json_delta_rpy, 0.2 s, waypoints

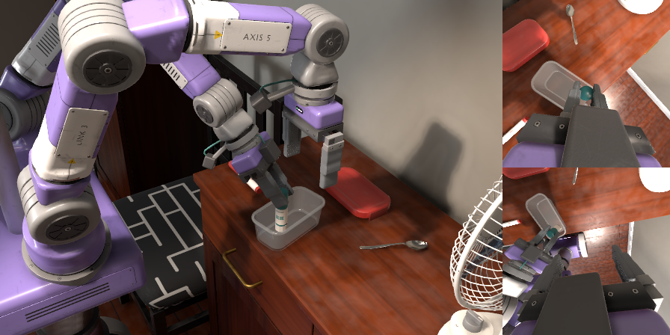R 407 -338 280, 0 0 -100, 0 -100 0, 94. L 429 -228 129, 36 -45 -82, -78 -63 0, 23. Camera -50 -945 801, 41 71 -57, 87 -50 -1

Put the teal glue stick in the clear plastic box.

{"left": {"position": {"x": 0.0, "y": 0.0, "z": -25.0}, "rotation": {"roll": 0.1, "pitch": 0.3, "yaw": 0.3}, "grip": 0.00}}
